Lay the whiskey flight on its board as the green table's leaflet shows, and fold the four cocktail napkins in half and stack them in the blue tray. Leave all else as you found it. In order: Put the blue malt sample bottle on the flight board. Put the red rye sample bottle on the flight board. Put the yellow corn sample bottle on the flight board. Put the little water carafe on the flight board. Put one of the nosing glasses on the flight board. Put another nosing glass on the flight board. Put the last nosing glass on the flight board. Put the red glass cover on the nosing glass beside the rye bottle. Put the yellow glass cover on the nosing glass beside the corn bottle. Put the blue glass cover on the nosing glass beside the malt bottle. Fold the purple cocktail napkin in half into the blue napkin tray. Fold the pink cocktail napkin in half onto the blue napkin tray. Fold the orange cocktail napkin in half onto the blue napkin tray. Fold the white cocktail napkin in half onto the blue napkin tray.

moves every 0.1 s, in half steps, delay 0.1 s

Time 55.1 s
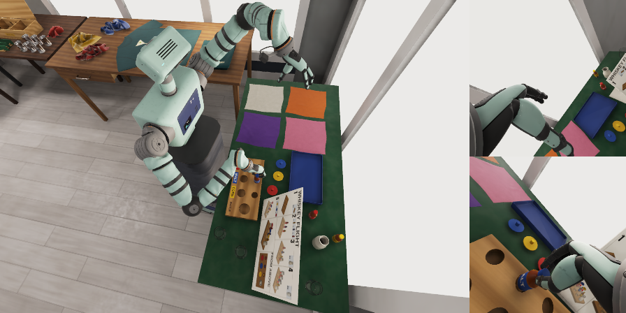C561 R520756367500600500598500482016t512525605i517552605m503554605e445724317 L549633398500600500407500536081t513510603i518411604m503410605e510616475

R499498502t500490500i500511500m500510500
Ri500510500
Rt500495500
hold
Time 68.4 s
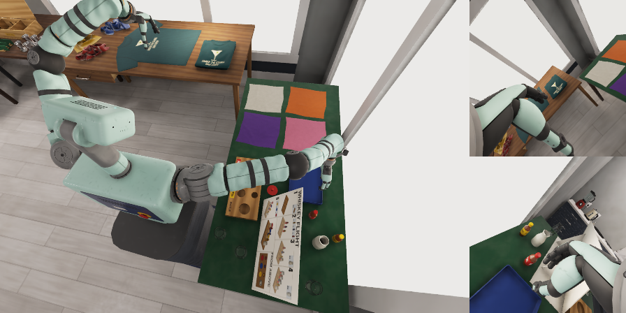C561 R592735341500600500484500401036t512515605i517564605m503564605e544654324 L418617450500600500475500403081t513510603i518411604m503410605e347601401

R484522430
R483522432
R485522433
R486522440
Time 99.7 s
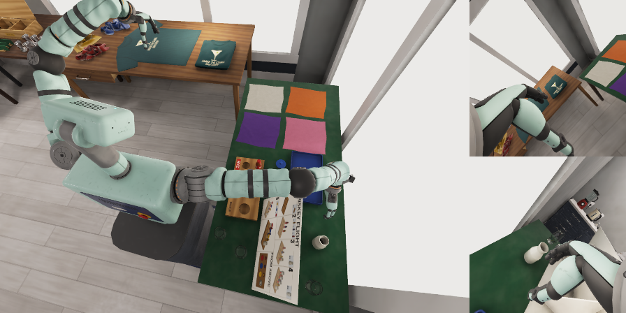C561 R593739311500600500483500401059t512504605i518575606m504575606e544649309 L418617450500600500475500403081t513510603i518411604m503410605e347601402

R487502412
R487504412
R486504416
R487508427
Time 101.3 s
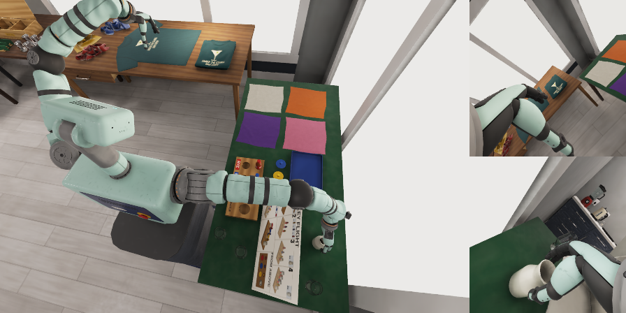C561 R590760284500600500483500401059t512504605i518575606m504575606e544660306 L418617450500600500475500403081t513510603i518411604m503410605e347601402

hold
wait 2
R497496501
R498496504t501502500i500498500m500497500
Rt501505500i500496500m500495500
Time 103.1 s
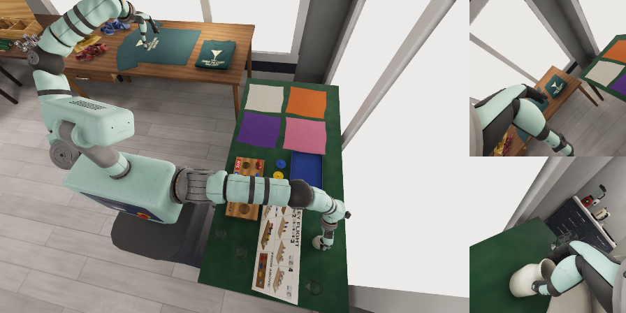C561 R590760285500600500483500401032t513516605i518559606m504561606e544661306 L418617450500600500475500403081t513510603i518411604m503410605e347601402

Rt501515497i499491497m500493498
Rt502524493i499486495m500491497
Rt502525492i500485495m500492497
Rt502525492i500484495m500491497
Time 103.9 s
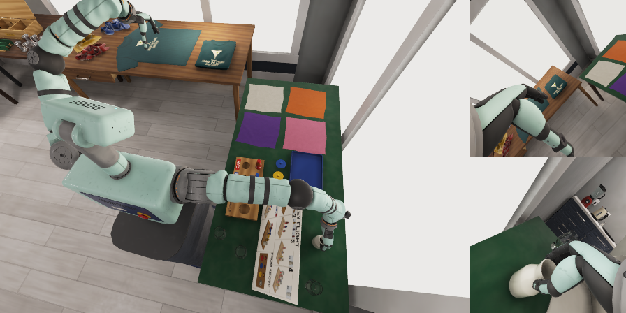C561 R590760285500600500483500401027t513518604i519557605m503558605e544661306 L418617450500600500475500403081t513510603i518411604m503410605e347601402

R498484499
R498474499
R497462503
R498448514
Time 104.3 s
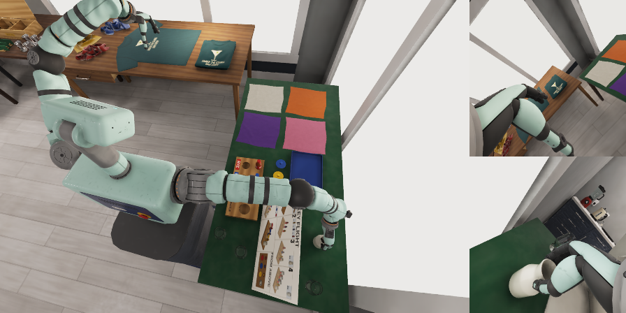C561 R590756285500600500483500401027t513518604i519557605m503558605e544656305 L418617450500600500475500403081t513510603i518411604m503410605e347601402

R499442528
R499450543
R500464556
R502478568
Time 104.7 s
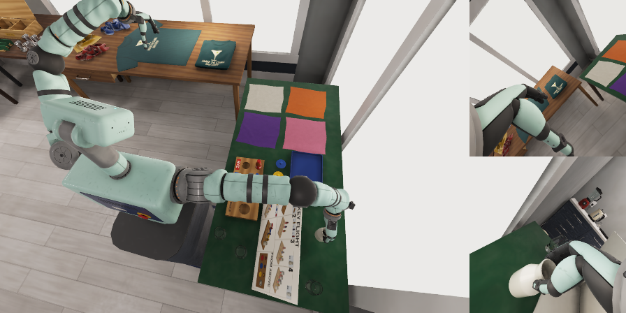C561 R590746295500600500483500401027t513518604i519557605m503558605e544648305 L418617450500600500476500403081t513510603i518411604m503410605e347601402

R502484572
R501486574
R501486574
R499486574500498500500
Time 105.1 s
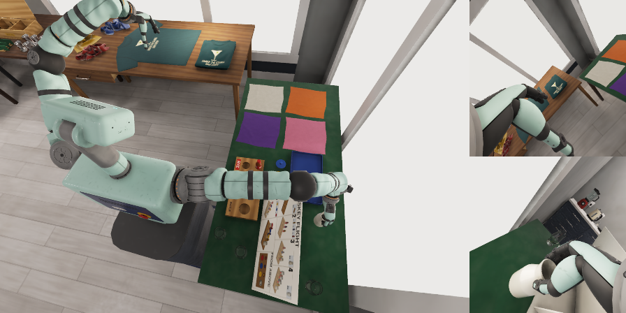C561 R591743311500600500483500401027t513518604i519557605m503558605e544650311 L418617450500600500475500403081t513510603i518411604m503410605e347601402

R500484572
R501484574
R501486574
R500486572
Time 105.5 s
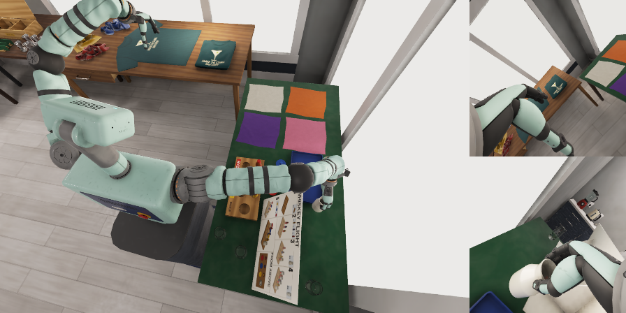C561 R592741328500600500484500401027t513518604i519557605m503558605e544653319 L418617450500600500475500403081t513510603i518411604m503410605e347601402

R500486572
R500484572
R495484569
R476482557
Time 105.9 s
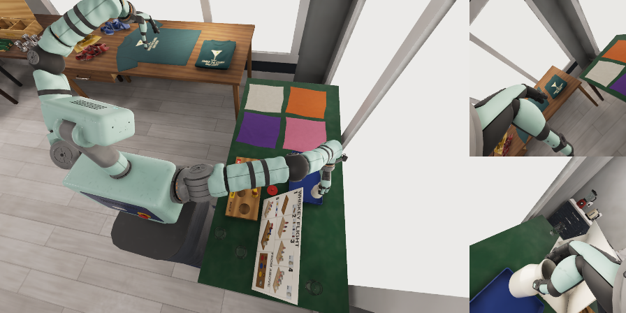C561 R592738342500600500484500401027t513518604i519557605m503558605e543657328 L418617450500600500475500403081t513510603i518411604m503410605e347601402

R458482543
R442480530
R430478522502502501500
R427478519e500466489 Le506502502
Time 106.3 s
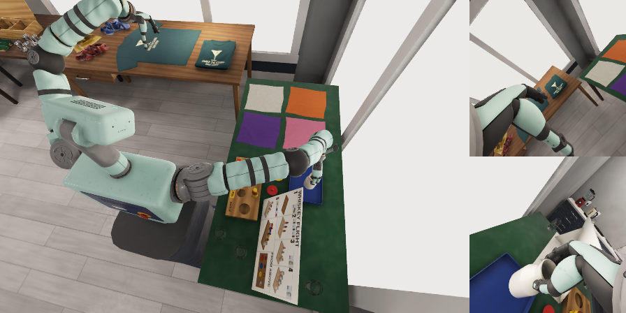C561 R580735352500600500483500401027t513518604i519557605m503558605e543651329 L418617450500600500475500403081t513510603i518411604m503410605e347601401

R427480519500502500500
R426480521500504500500
R427480524
R426480521499502502500
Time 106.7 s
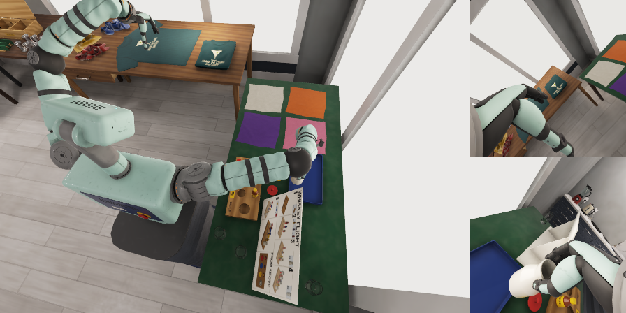C561 R565731357501600500482500402027t513518604i519557605m503558605e543645326 L418617450500600500475500403081t513510603i518411604m503410605e347601402

R427480519499502502500
R429482509499504502500
R432486497499506502500
R437492475499510502500
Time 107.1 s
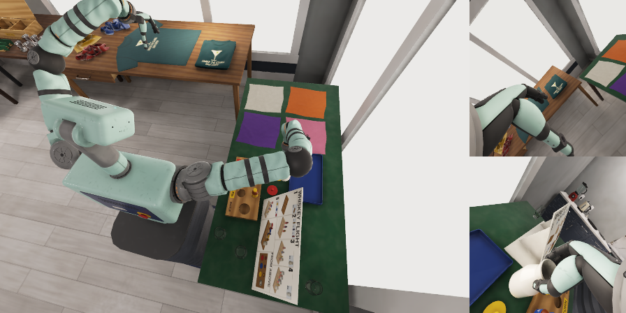C561 R551728360501600500480500402027t513518604i519557605m503558605e543643326 L418617450500600500475500403081t513510603i518411604m503410605e347601402

R440496457499514502500t503524492i498485495m501490497
R442498447499516502500
R443500444498518504500
R441500445498518504500
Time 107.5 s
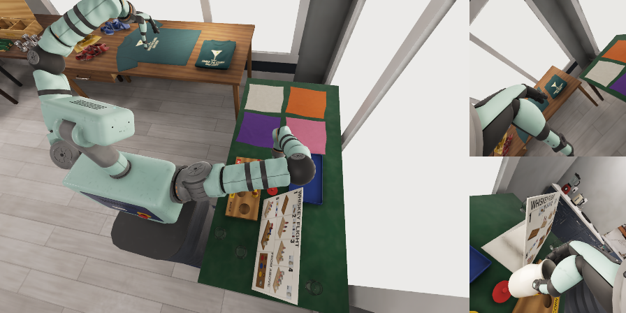C561 R537728349500600499468499405027t514518604i518557605m504558605e543641316 L418617450500600500475500403081t513510603i518411604m503410605e347601402

R441500445497516501500
R443502445497514501500
R445506446499514502500
R447514450499510502500
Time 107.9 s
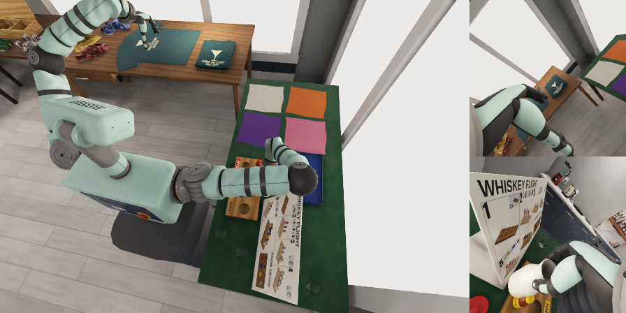C561 R525730338500600498458498409027t514518604i518557605m504558605e542639308 L418617450500600500475500403081t513510603i518411604m503410605e347601402

R449524452499506502500
R448532454
R448534459
R445534470
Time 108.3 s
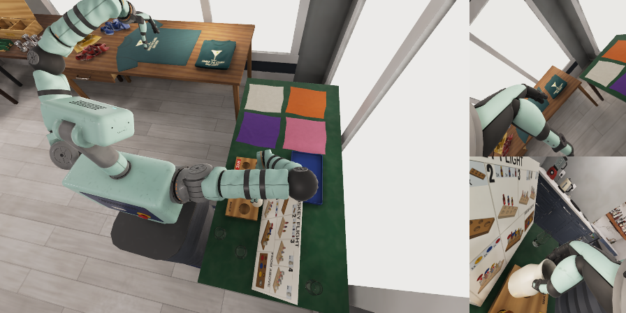C561 R514737328499600498456498410027t514518604i518557605m504558605e543641307 L418617450500600500475500403081t513510603i518411604m503410605e348601402

R442534484
R444534494
R452534499e505538544
R470532500t501524493e503530538
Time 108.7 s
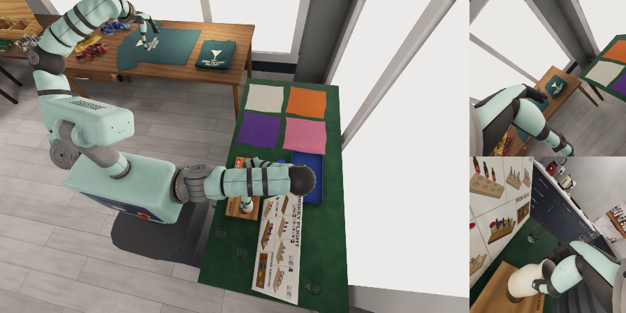C561 R504745326499600498456497410027t514518604i518557605m504558605e544647313 L418617450500600500475500403081t513510603i518411604m503410605e348601402

R487526501
R496518498
R499510497
hold
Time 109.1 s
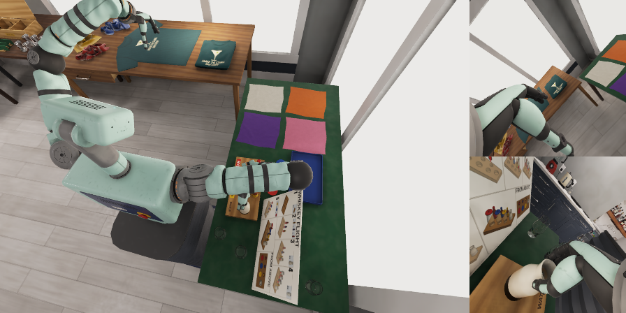C561 R501751326499600498456497410027t514518604i518557605m504558605e544653319 L418617450500600500475500403081t513510603i518411604m503410605e347601402

hold
hold
R498498499
R498502499501500503500
R498504499
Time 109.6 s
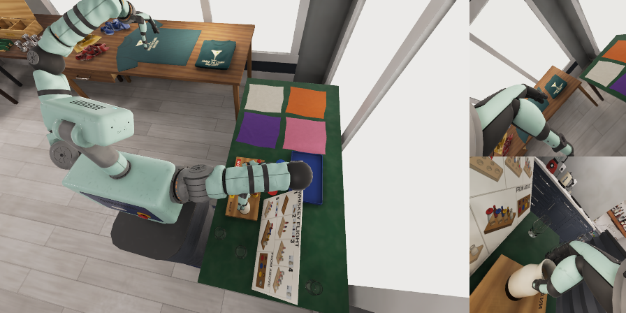C561 R501752326498600498456497410027t514518604i518557605m504558605e544653319 L418617450500600500475500403081t513510603i518411604m503410605e347601402

R496504498501500503500
R496504498
R498506499
R497506501502500501500t500524493
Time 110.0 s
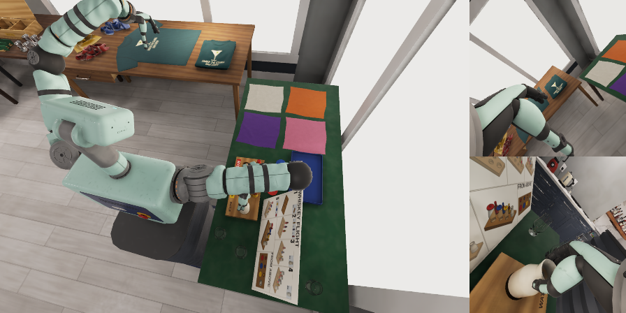C561 R501754326497600498456497410027t514518604i518557605m504558605e544654319 L418617450500600500475500403081t513510603i518411604m503410605e347601402

R498506499
R499504497
hold
R496498498
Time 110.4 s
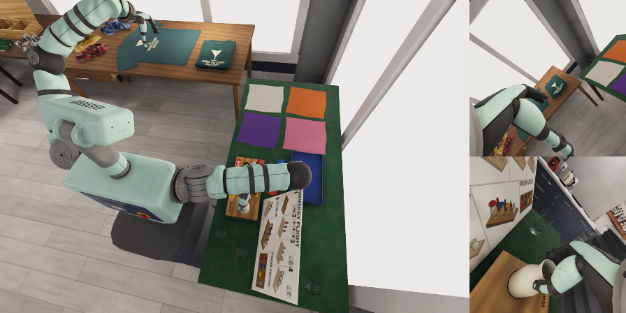C561 R501755326496600499456497410027t512518604i518557605m504558605e544655320 L418617450500600500475500403081t513510603i518411604m503410605e347601402

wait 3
R498498499
R498500499
R498504499
R499506497
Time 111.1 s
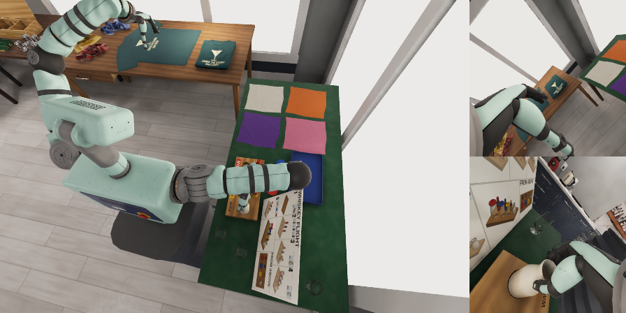C561 R501756326496600499456497410027t512518604i518557605m504558605e544656320 L418617450500600500475500403081t513510603i518411604m503410605e347601402

R499504497
R498500499
R498498499
hold
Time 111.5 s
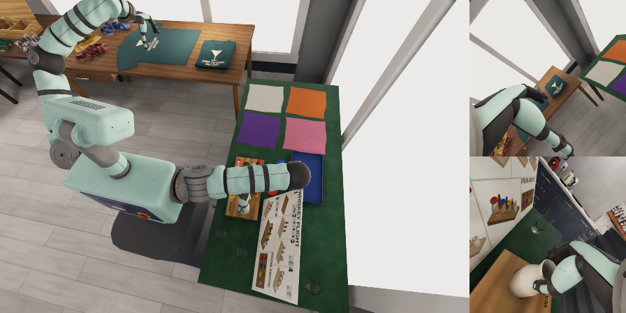C561 R501757326496600499456497410027t512518604i518557605m504558605e544657321 L418617450500600500475500403081t513510603i518411604m503410605e347601402

hold
Rt502519495i500489497m500492497
Rt500506499i500496499m500497499
Rt500499500i500501500m500501500
Rt500499500
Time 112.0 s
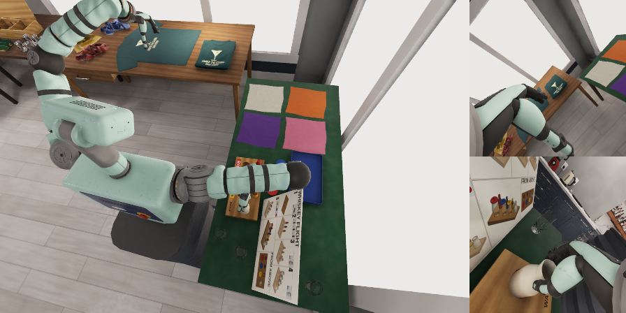C561 R501758326496600499456497410028t513517604i518557605m504558605e544657321 L418617450500600500475500403081t513510603i518411604m503410605e347601402

Rt500499500i500502500m500502500
Rt500499500i500502500m500502500
Rt500496500i500506500m500506500
Rt500490500i500511500m500511500
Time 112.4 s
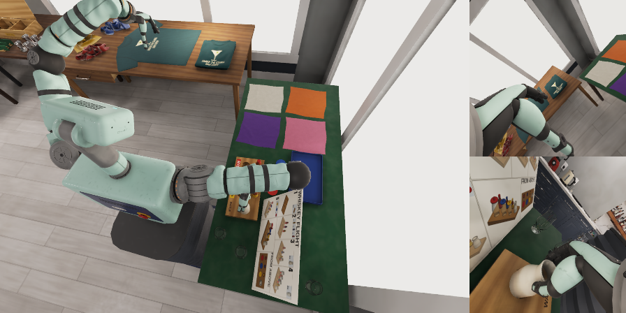C561 R501757326496600499456497410034t513514604i518560605m504561605e544657321 L418617450500600500475500403081t513510603i518411604m503410605e347601402

Rt500488500i500513500m500513500
R498498499t500492500
Rt500497500
hold
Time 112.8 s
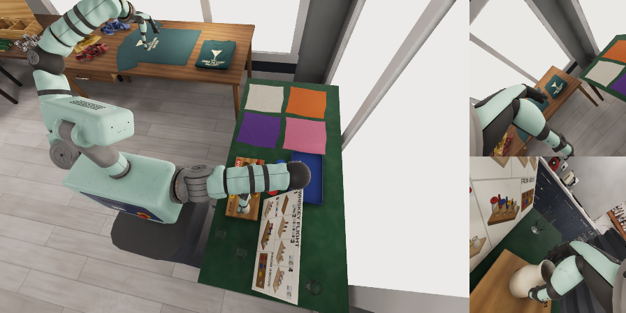C561 R501757326496600499456498410058t512504605i518573605m504574606e544657321 L418617450500600500475500403081t513510603i518411604m503410605e348601402

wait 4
R497498497
hold
hold
R498498499
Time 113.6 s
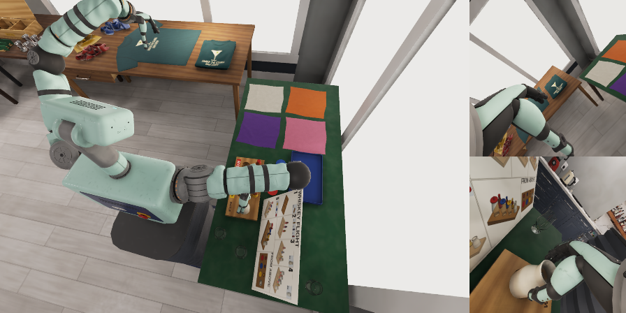C561 R501758326496600499456498410058t512504605i518574605m504575605e544657321 L418617450500600500475500403081t513510603i518411604m503410605e348601402

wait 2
R498492499
R498486499
R496476498
R496468498
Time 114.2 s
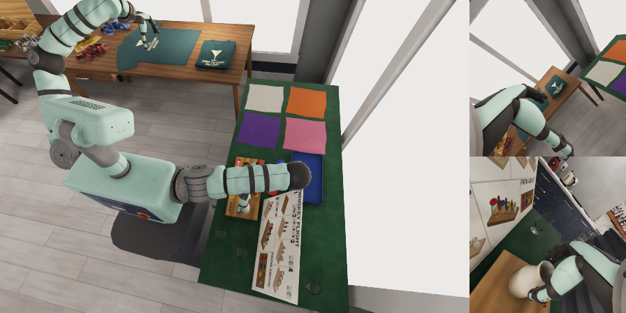C561 R501755326496600499456498410058t512504605i518574605m504575605e544655320 L418617450500600500475500403081t513510603i518411604m503410605e348601402

R498460499
R502456501
R513460505498498499500
R529464512499496497500
